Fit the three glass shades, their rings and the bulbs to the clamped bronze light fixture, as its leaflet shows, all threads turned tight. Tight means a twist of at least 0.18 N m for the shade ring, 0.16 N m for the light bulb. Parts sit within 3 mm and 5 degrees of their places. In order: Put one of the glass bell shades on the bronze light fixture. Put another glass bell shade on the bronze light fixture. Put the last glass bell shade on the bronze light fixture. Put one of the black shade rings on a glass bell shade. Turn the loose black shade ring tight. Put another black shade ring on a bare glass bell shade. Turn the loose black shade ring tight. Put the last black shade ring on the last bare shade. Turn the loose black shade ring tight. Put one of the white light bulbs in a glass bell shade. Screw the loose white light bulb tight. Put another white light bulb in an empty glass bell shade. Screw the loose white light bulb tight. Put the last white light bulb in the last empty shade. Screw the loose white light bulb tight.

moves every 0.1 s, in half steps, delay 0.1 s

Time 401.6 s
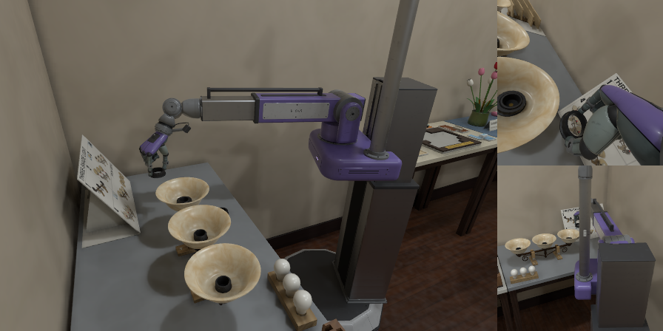C527 R420626491500600501442500419024t515514622i515575623m507533571r492529564l483531556e458577520

R560488414498460500500
R560490416498458498500
R559494420498458498500
R559496418498458498500
R561500418498460500500
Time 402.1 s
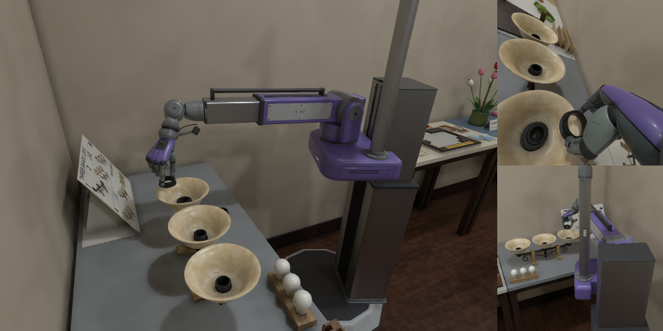C527 R434624469500600500473500404024t515514622i515575623m507533571r492529564l483531556e462575504

R561502420498460500500
R563506421500458500500
R562510423500458498500
R566516417498460498500
R567524418498462500500
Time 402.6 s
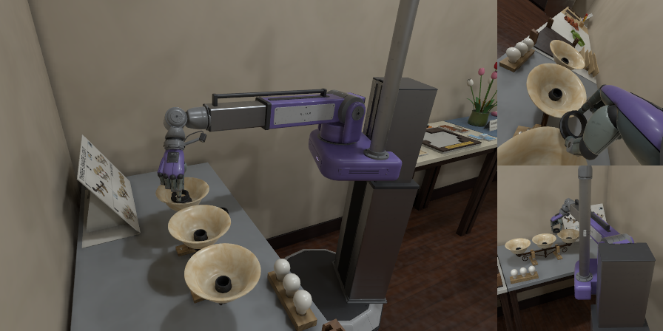C527 R450625448500600501509501400024t515514622i515575623m507533571r492529564l483531556e467576486

R567532422498466500500
R561540431500474500500
R547538450500484498500
R526528475498492498500
R509518494498496500500
